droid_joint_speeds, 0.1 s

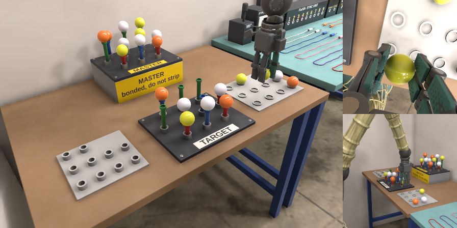R joints 163 24 -5 130 -38 -36 37, 542 -353 109, 1 0 -100, -29 -96 0, 39. Torso joints 508. Camera 257 475 514, 54 -63 -56, -78 -63 -4

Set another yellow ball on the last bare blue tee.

[-0.13, -0.20, 0.44, -0.18, 0.24, -0.16, 0.19, 0.72, 0.001]
